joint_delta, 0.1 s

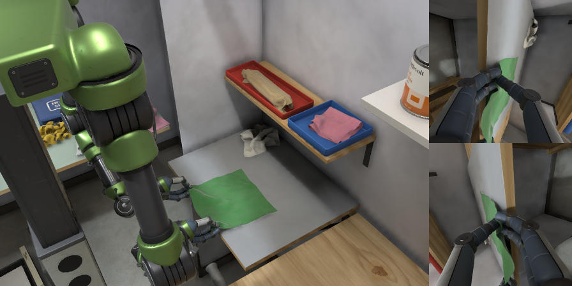R joints -90 -26 76 -100 -100 -49, 313 -113 921, 90 0 -44, -44 5 -90, 0, tips 0 -8 146, 12 0 146, -12 1 147. L joints -85 -25 80 -102 -93 -55, 323 87 933, 88 1 -47, 47 0 88, 0, tips 0 0 144, 12 -8 148, -12 -9 148. Torso joints 816. Base. Camera -50 -884 1997, 35 68 -64, 86 -50 -7

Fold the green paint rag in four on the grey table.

R528480546502544479500t500516492i500488494m500487493 L523486538511539481500t500486492i500518492m500517492 B500500500
